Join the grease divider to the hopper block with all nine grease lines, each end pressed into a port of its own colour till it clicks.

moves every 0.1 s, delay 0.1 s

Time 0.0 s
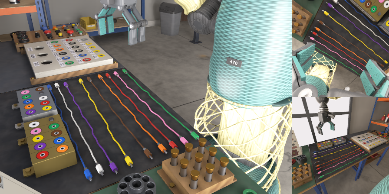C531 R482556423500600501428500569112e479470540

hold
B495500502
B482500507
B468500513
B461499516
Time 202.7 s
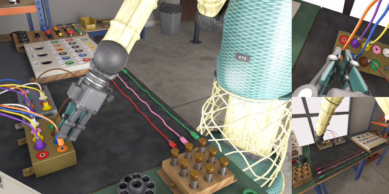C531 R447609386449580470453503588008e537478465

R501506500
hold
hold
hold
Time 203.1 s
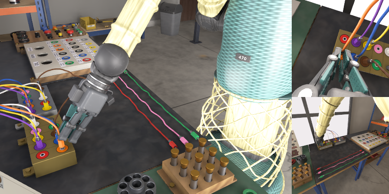C531 R447610386448580470453503588008e538479463

R500504500
R500507500
R500510500
R500510500
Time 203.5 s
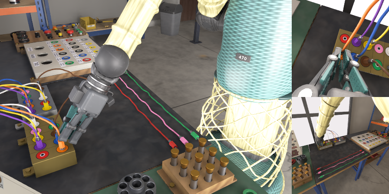C531 R447611386448580470453503588008e539480462

R500510500
R500511500
R500511500
R500512500
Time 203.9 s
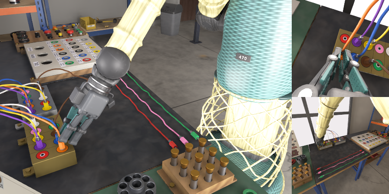C531 R447612386447579469453503588008e541481460

R500510500
R500511500
R500512500
R500513500
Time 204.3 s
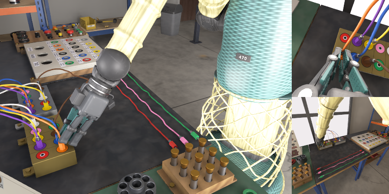C531 R447613386447579469453503588008e541482459

R500514500
R501514499
R501514499
hold
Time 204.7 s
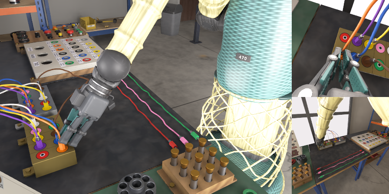C531 R447613387446579469453503588008e542482458

hold
R501507499
R501502499
R501499499
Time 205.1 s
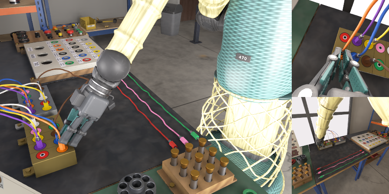C531 R447613387447580470453502588008e540481460

R501498499
R501497499
hold
hold
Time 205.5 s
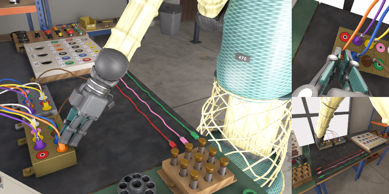C531 R447613387449581471453502588008e538480462

R501499500500500500500
hold
hold
hold
R500500500
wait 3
R500500500500500500527
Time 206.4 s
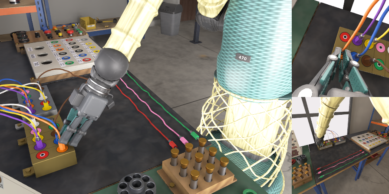C531 R447613387449581471453502588008e538480461

hold
hold
hold
R501497500
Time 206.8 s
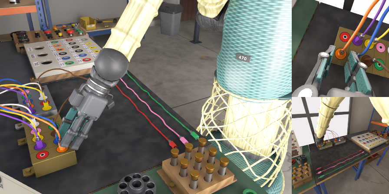C531 R447613387449581471453502588035e538481461

R503488501
R505478503
R508467505
R510459506500499500500
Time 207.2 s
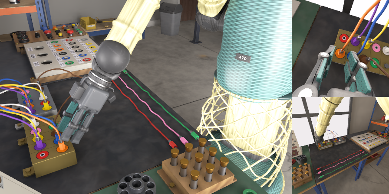C531 R449605388448580471453502588035e539475467

R510453509500496500500
R509450513500493500500
R504455520502489498500e478469559
R500463526504486496500e465475566
